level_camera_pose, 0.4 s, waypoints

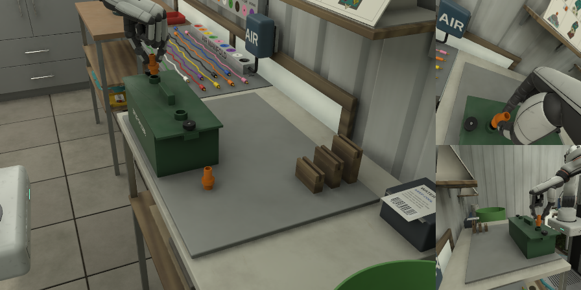R -174 398 1107, 11 99 0, 99 -11 -4, 5, tips 21 46 176, 23 81 177, 9 64 89, -14 61 79, -31 59 72. Base. Camera 612, 0 52 85, 100 0 0
R457600527511599500599489496005t500500500i500500500m500500500r500500500l500500500 B500500500

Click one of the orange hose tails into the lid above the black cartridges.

R457600527511599499599489496000t501511498i502490496r500500499l501500500
